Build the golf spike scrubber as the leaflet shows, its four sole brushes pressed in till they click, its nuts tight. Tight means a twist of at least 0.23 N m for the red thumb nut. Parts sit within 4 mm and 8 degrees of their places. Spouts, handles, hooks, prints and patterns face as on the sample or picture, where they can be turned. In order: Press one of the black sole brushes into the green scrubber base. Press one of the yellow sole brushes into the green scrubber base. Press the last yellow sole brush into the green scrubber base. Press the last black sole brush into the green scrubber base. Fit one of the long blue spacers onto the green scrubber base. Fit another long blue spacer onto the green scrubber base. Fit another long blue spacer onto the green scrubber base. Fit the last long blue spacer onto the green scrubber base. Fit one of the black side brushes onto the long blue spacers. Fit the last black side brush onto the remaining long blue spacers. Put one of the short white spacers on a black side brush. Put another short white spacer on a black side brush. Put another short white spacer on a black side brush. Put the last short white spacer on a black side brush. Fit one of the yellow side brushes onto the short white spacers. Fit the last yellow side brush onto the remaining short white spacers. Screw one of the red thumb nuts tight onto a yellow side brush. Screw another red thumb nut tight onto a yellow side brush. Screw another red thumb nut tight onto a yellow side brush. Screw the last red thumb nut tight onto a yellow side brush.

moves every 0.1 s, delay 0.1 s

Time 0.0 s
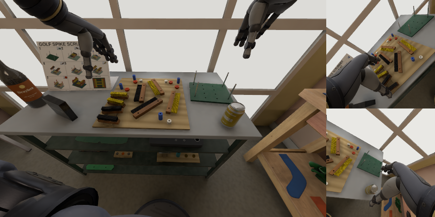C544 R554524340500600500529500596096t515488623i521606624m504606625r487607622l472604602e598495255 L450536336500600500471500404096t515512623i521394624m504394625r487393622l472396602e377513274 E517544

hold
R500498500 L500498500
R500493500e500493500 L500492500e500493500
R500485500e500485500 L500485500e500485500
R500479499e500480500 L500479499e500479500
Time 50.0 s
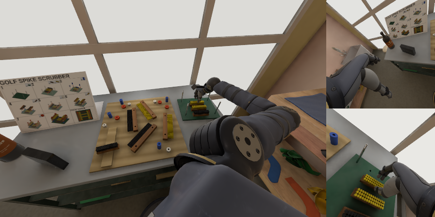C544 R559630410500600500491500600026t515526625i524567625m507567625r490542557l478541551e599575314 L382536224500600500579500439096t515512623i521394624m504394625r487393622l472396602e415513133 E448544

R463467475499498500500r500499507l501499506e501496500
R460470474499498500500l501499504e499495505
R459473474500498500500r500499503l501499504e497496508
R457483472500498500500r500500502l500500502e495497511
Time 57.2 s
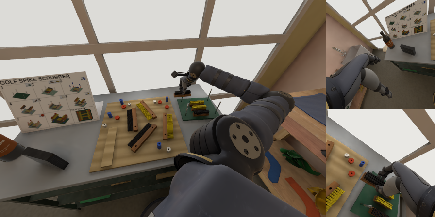C544 R531606401500600499487501599017t515531624i523563625m506563625r490542556l478542551e595566325 L382536224500600500579500439096t515512623i521394624m504394625r487393622l472396602e415513133 E448544

R542495531501502500500
R541505530
R537517528500502500500e498502503
R530531523e497504504
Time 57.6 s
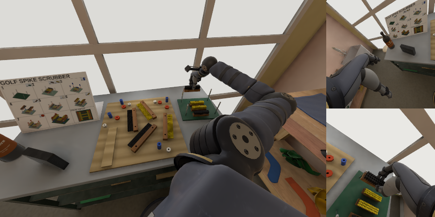C544 R549607414500600500489500599017t515531624i523563625m506563625r490542556l478542551e596567323 L382536224500600500579500439096t515512623i521394624m504394625r487393622l472396602e415513133 E448544

R523543518e498503502
R519548514501501499500e497501504
R515547511e496501505
R509539507e495501507
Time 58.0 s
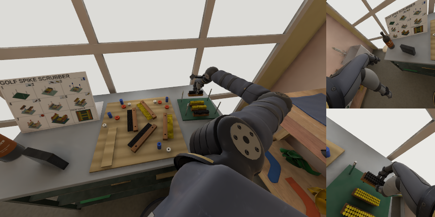C544 R560625422500600499491501600017t515531624i523563625m506563625r490542556l478542551e595568325 L382536224500600500579500439096t515512623i521394624m504394625r487393622l472396602e415513133 E448544

R503528503e496501505
R500515500
hold
Ri499492497r500501499
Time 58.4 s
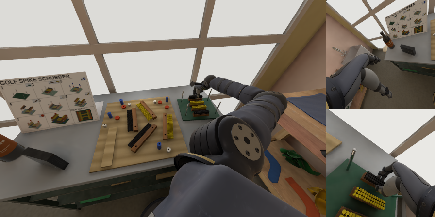C544 R561636423500600500491500600017t515531624i523563625m506563625r490542556l478542551e593568327 L382536224500600500579500439096t515512623i521394624m504394625r487393622l472396602e415513133 E448544

hold
hold
R499502501500501500500
R498504502
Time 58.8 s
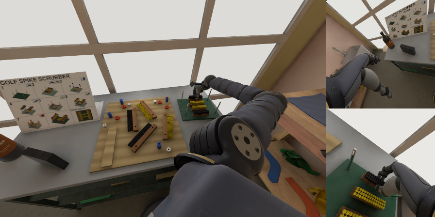C544 R561636423500600500491500600017t515531624i524563625m506563625r490543556l478542551e593568327 L382536224500600500579500439096t515512623i521394624m504394625r487393622l472396602e415513133 E448544

R499505501
R500506500
R500507500
R500506500
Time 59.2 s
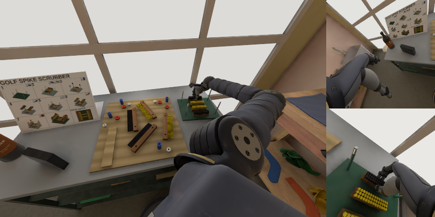C544 R561638424500600500492500600017t515531624i524563625m506563625r490543556l478542551e593568328 L382536224500600500579500439096t515512623i521394624m504394625r487393622l472396602e415513133 E448544

R500503500
hold
hold
R500505500t501520493i499490497m499490495
R500509500t502521492m499489495
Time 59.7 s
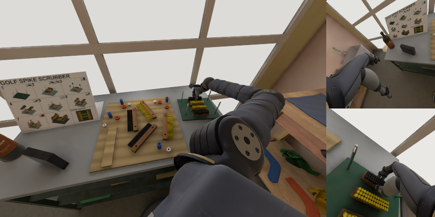C544 R561639424500600500492500600017t515531624i524563625m506563625r490543556l478542551e592568329 L382536224500600500579500439096t515512623i521394624m504394625r487393622l472396602e415513133 E448544

R500512499m499490496
R500514500
R501517500t503521493i498489497
R501521500m500491497
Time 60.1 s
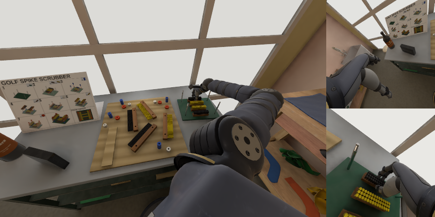C544 R561640426500600502492498600017t514531624i524562625m505562624r490543556l478542551e592568331 L382537224500600500579500439096t515512623i521394624m504394625r487393622l472396602e415513135 E448544

R501524500
R502527499
hold
hold
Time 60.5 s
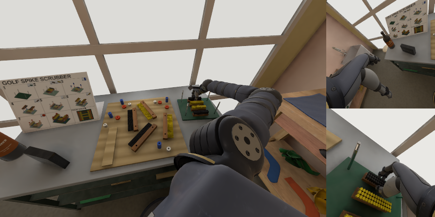C544 R561642427500600503492497600017t513530623i523561625m505562623r490543556l478542551e591567333 L382537224500600501579500439096t515512623i521394624m504394625r487393622l472396602e415513136 E448544

R502517499t504521494i499491497m500493499
R502509499t504519495i499492498
R502503500t503517496i499492498m501494499
R501497499t503516496i499493498
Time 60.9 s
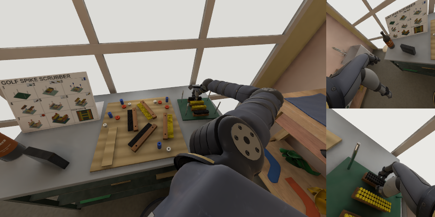C544 R561641425500600501492499600017t513530624i523562625m505562623r490543556l478542551e592567330 L382537224500600500579500439096t515512623i521394624m504394625r487393622l472396602e415513134 E448544

R501497499t503515496i499494498m500495499
Rt502514496
R500498499 L500500499
Rt501513496
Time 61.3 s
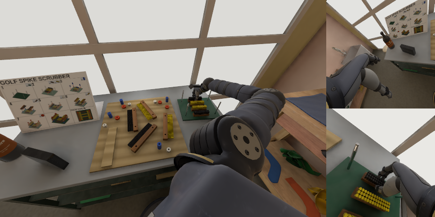C544 R561640424500600500492500600018t514530624i524563625m506563625r490543556l478542551e592567329 L382536224500600500579500439096t515512623i521394624m504394625r487393622l472396602e415513133 E448544

Rt501510498i499495499m500496499
Rt500503500i500498500m500499500
R501499499t500499500i500501500m500501500
R500499500t500498500i500502500m500502500
R500497500t500497499i500503499m500503499 L500500499
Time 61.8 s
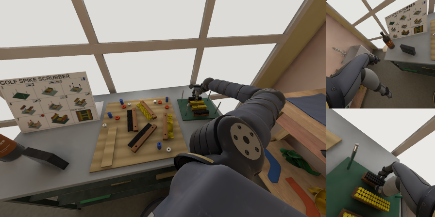C544 R561640424500600500492500600021t514528625i524564626m506564625r490543556l478542551e592567329 L382536224500600500579500439096t515512623i521394624m504394625r487393622l472396602e415513133 E448544

R499487500t500496500i500504500m500504500
R497476499500501500500i500504500r500500503l501498502
R488465499500502500500m500502501r500499504l501497503
R478459499500504500500t501499500r500498507l500498505
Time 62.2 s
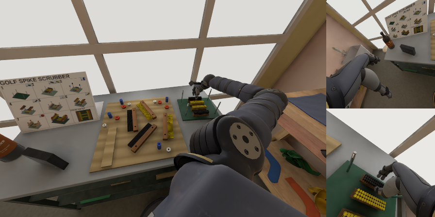C544 R560633424500600500493500600029t514525625i524569626m506568625r490542557l479540552e593567328 L382536224500600500579500439096t515512623i521394624m504394625r487393622l472396602e415513133 E448544

R469459500500505500500m500501500r500499504e495498507
R463462500499506500500r500500503l500500502
R458466500499507500500r500500502l501500502
R455475499500508500500r500500502
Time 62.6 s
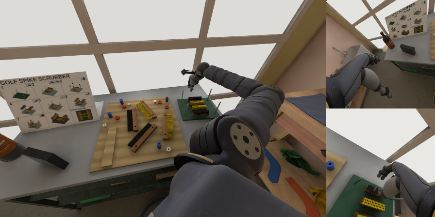C544 R546615424500600500501500600030t515524625i524569626m506569625r490541563l478539557e591565331 L382536224500600500579500439096t515512623i521394624m504394625r487393622l472396602e415513133 E448544

R453492499500508500500r500500502l501500502
R451509499500508500500l500500502
R452522499500508500500r500499501
R455529500500508500500r500499501
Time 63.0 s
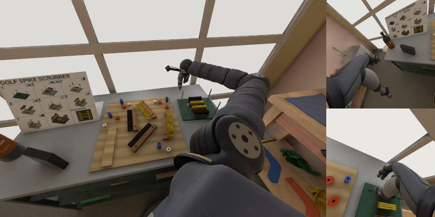C544 R525614423500600500513500599030t515524625i524569626m506569625r490541565l479539559e582559341 L382536224500600500579500439096t515512623i521394624m504394625r487393622l472396602e415513133 E448544

R457531500500507500500
R460530499500507500500
R472527499500505500500
R486522499
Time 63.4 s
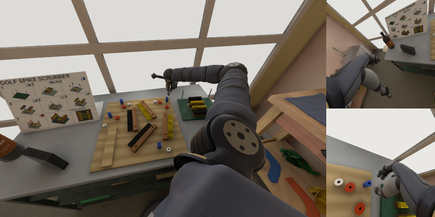C544 R507627423500600500524500597030t515524625i524569626m506569625r490540566l479539560e566553352 L382536224500600500579500439096t515512623i521394624m504394625r487393622l472396602e415513133 E448544

R496513500500501501500
R500504500
hold
hold
